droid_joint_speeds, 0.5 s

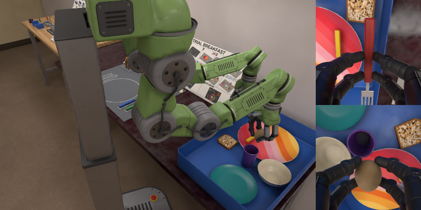R joints -5 -12 68 54 55 -142 -30, 508 -164 148, 0 0 -100, 0 100 0, 18, tips 19 -17 145, 18 17 145, -18 18 146, -18 -19 145. L joints -20 14 41 56 123 144 77, 548 24 146, 0 0 -100, -40 92 1, 9, tips 18 12 146, 18 -12 146, -18 -13 146, -18 12 146. Torso joints 774. Base. Camera -99 -691 823, 25 76 -60, 95 -32 0

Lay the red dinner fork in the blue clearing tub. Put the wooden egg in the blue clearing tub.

[-0.01, 0.00, 0.00, 0.00, 0.00, 0.00, 0.01, 0.98, 0.000, 0.000, 0.000, 0.000, 0.000, 0.000, 0.000, 0.000, 0.000, 0.000, 0.000, 0.000, 0.01, 0.00, 0.00, 0.00, 0.00, 0.00, 0.00, 1.00, 0.000, 0.000, 0.000, 0.000, 0.000, 0.000, 0.000, 0.000, 0.000, 0.000, 0.000, 0.000, 0.000, 0.044, -0.121, -0.136]
